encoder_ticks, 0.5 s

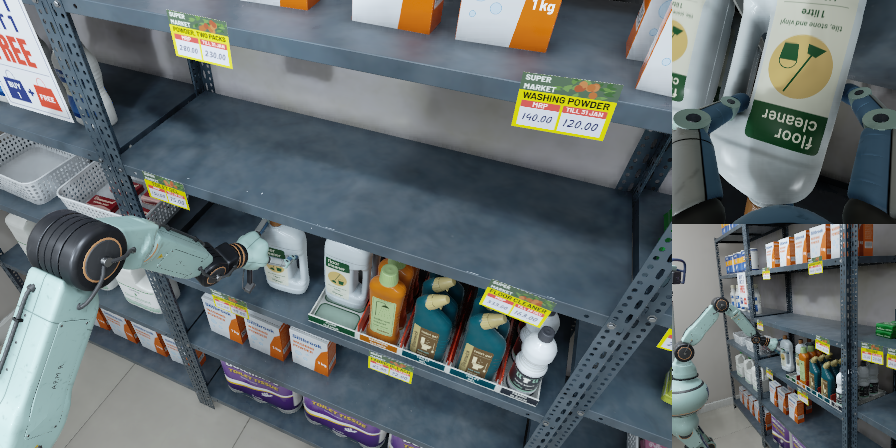R joints 1 34 107 22 -29 -91, 699 -59 171, 86 -20 -46, 32 93 20, 113, tips 0 -50 147, 62 36 147, -60 39 145. Torso joints 313. Base. Camera -35 -556 1071, 66 30 -69, 42 -91 0
2060,2433,3260,2301,1719,1014,113,0,-50,147,62,36,147,-60,39,145,313,0,0,2048

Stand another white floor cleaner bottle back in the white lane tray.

2065,2438,3264,2285,1717,1030,98,0,-36,146,55,31,148,-58,32,147,313,0,0,2048
